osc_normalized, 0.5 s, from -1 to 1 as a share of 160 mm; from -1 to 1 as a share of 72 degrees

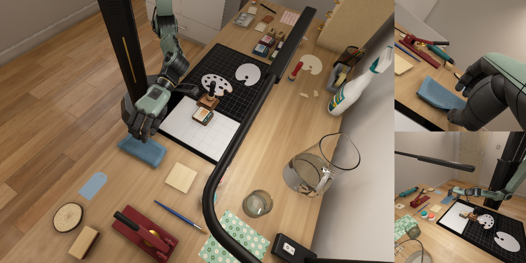R -76 -625 46, -37 -41 -83, -56 -62 55, 39, tips 20 26 148, 27 85 150, 5 83 149, -16 83 145. Camera -32 -988 641, 18 49 -85, 97 -24 6

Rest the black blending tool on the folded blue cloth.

[0.456, 0.238, 0.385, 0.096, -0.058, 0.107, 0.30, -0.002, 0.006, -0.001, 0.000, 0.000, 0.000, 0.000, 0.000, 0.000, 0.000, 0.000, 0.000]
